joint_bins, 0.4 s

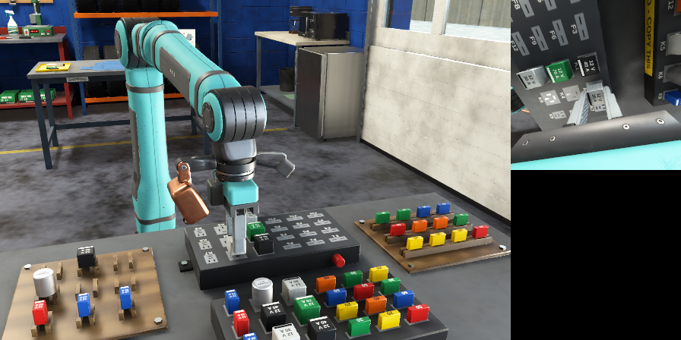R joints -14 -5 106 0 79 100, 591 132 61, 0 0 -100, 100 7 0, 27. Camera 1283 1 460, -91 22 -36, 23 97 0

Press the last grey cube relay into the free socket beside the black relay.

128 130 134 128 121 128 0
